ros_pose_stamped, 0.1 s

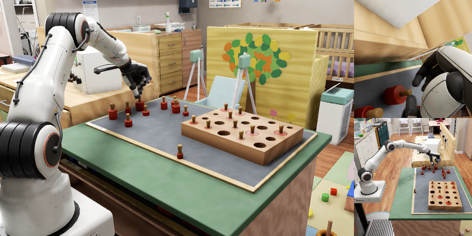R 782 432 79, 26 -23 -94, 80 60 8, 10, tips 24 44 154, 25 89 157, 9 61 105, -14 57 94, -30 55 84. Base. Camera -171 -627 494, 70 62 -35, 65 -76 -3
pose: {position: {x: 0.7819, y: 0.4325, z: 0.0787}, orientation: {x: 0.445, y: 0.878, z: -0.043, w: 0.172}}
gripper: {position: 0.0100}
thumb: {thumb_x: 0.0240, thumb_y: 0.0441, thumb_z: 0.1545}
index: {index_x: 0.0246, index_y: 0.0894, index_z: 0.1567}
middle: {middle_x: 0.0092, middle_y: 0.0613, middle_z: 0.1049}
ring: {ring_x: -0.0143, ring_y: 0.0570, ring_z: 0.0940}
little: {little_x: -0.0304, little_y: 0.0554, little_z: 0.0844}
base: {forward: 0.0000, left: 0.0000, turn_left: 0.000}

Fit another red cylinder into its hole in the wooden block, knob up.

pose: {position: {x: 0.7817, y: 0.4328, z: 0.0682}, orientation: {x: 0.446, y: 0.877, z: -0.042, w: 0.173}}
gripper: {position: 0.0070}
thumb: {thumb_x: 0.0240, thumb_y: 0.0445, thumb_z: 0.1544}
index: {index_x: 0.0246, index_y: 0.0844, index_z: 0.1567}
middle: {middle_x: 0.0091, middle_y: 0.0614, middle_z: 0.1052}
ring: {ring_x: -0.0144, ring_y: 0.0571, ring_z: 0.0939}
little: {little_x: -0.0301, little_y: 0.0555, little_z: 0.0840}
base: {forward: -0.0001, left: 0.0002, turn_left: 0.000}
